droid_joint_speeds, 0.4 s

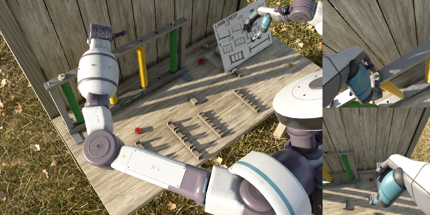R joints 83 83 -36 127 72 -70 78, 641 -360 433, 19 42 -88, 91 -41 0, 51, tips 22 22 153, 34 93 155, 9 93 155. L joints 113 37 -68 73 60 -75 33, 967 240 376, 0 0 -100, -100 1 0, 12, tips 24 -35 133, 26 -79 135, 9 -56 79. Torso joints 423. Base. Camera -29 574 1326, 51 -33 -80, -58 -82 -4

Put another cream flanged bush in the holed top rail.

[0.00, 0.00, 0.00, 0.00, 0.00, 0.00, 0.00, 0.58, 0.000, 0.000, 0.000, 0.000, 0.000, 0.000, 0.000, 0.000, 0.000, 0.00, 0.00, 0.00, 0.00, 0.00, 0.00, 0.00, 0.88, 0.000, 0.009, 0.002, -0.001, -0.015, 0.005, 0.000, 0.004, 0.002, 0.000, 0.000, 0.000, 0.000]
